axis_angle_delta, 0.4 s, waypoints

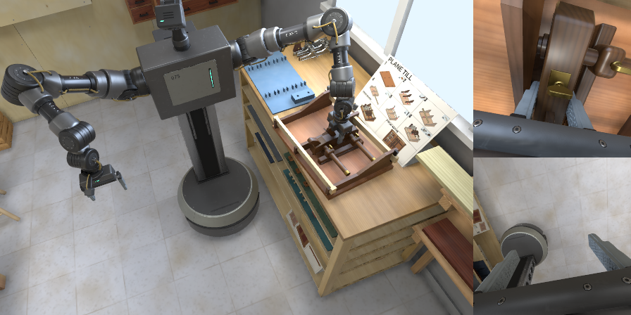R 420 -436 214, 0 0 -100, 0 -100 0, 110. L 429 531 72, 0 0 -100, 100 10 0, 40. Base. Camera 1223 -119 1216, -60 14 -79, 34 94 -9

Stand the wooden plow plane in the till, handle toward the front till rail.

right position: 0.0 -0.1 0.0; rotation: 0.74 -0.67 0.04 0.1
left position: 0.0 -0.1 0.1; gripper: 5.5
base: 0.0 0.0 0.0
